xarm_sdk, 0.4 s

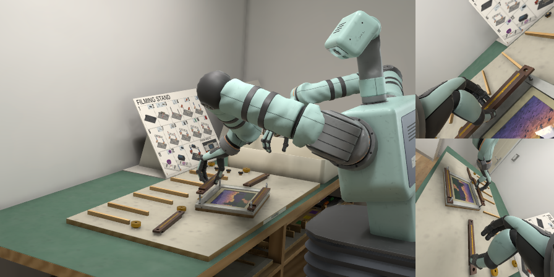R 455 -288 131, 0 0 -100, 64 77 0, 42, tips 13 12 104, 18 66 105, 3 67 105. L 532 13 77, 3 -1 -100, -98 -21 -3, 15, tips 13 -25 104, 18 -53 105, 3 -53 105. Base. Camera -305 1499 560, 49 -85 -20, -86 -50 4
right.set_servo_cartesian([455.0, -288.0, 131.1, 179.9, -0.1, 140.1])
right.set_gripper_position(440)
right.move_thumb(12.6, 12.2, 104.4)
right.move_index(17.5, 66.4, 105.3)
right.move_middle(3.1, 66.6, 104.8)
left.set_servo_cartesian([531.8, 13.0, 77.1, -178.2, -1.0, -78.0])
left.set_gripper_position(162)
left.move_thumb(13.0, -25.3, 104.0)
left.move_index(17.6, -53.1, 105.3)
left.move_middle(3.2, -53.4, 104.9)
base.move(0.0, 0.0, 0.0)

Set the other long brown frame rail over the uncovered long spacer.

right.set_servo_cartesian([455.1, -288.5, 130.9, 179.9, -0.1, 140.0])
right.set_gripper_position(443)
right.move_thumb(12.7, 12.3, 104.4)
right.move_index(17.5, 66.4, 105.2)
right.move_middle(3.1, 66.2, 104.8)
left.set_servo_cartesian([531.7, 13.3, 69.6, -178.3, -1.2, -78.0])
left.set_gripper_position(4)
left.move_thumb(13.9, -37.8, 100.4)
left.move_index(17.7, -45.0, 102.3)
left.move_middle(3.4, -48.7, 103.1)
